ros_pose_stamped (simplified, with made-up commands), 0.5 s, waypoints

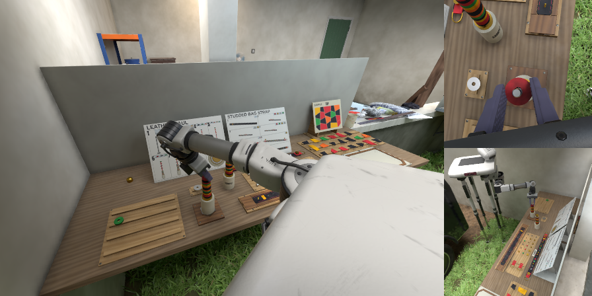R 597 -428 978, -9 -46 -88, -98 18 0, 31. Base. Head -51 30. Camera 227 -70 1391, 55 -67 -50, -77 -63 0
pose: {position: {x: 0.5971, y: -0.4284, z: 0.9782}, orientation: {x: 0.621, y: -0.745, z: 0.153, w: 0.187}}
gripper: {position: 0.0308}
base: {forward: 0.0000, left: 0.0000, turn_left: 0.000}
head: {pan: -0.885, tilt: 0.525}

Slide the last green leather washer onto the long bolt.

pose: {position: {x: 0.5972, y: -0.4276, z: 0.9763}, orientation: {x: 0.622, y: -0.745, z: 0.153, w: 0.187}}
gripper: {position: 0.0438}
base: {forward: 0.0000, left: -0.0002, turn_left: 0.000}
